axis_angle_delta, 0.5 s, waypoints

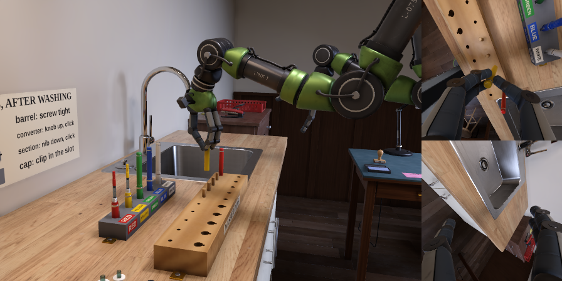R 392 -339 201, 67 -27 -70, 64 -27 72, 126, tips 0 -75 146, 12 74 147, -12 74 147. L 580 133 163, -17 9 -98, 88 -43 -19, 2, tips 0 10 145, 12 -8 147, -12 -10 147. Base. Camera 306 1034 365, 27 -94 -20, -96 -28 2

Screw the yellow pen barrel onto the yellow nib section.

right position: 0.1 0.1 0.0; index: 0.0 0.0 0.0; middle: 0.0 0.0 0.0
left position: 13.7 15.7 6.4; rotation: -0.06 -0.15 0.99 21.8; gripper: 0.0; thumb: 0.0 -0.5 -0.2; index: 0.0 0.5 -0.2; middle: 0.0 0.6 -0.2
base: 0.0 0.0 0.0
